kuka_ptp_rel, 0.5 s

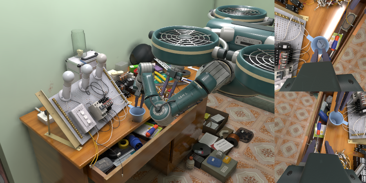R joints 48 13 -55 102 -120 85 147, 316 69 211, 3 52 -85, 98 16 14, 32. L joints 31 46 -22 115 -123 103 157, 359 237 214, 25 -10 -96, -84 -51 -16, 14. Torso joints 495. Camera -317 1025 909, 56 -65 -51, -75 -66 0

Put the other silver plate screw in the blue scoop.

R: PTP_REL {A1 0.06, A2 -0.03, A3 0.01, A4 -0.10, A5 0.02, A6 -0.01, A7 -0.06}
L: PTP_REL {A1 -16.89, A2 8.38, A3 19.18, A4 11.50, A5 8.24, A6 -11.52, A7 -0.78}
L: GRIP(50.1)
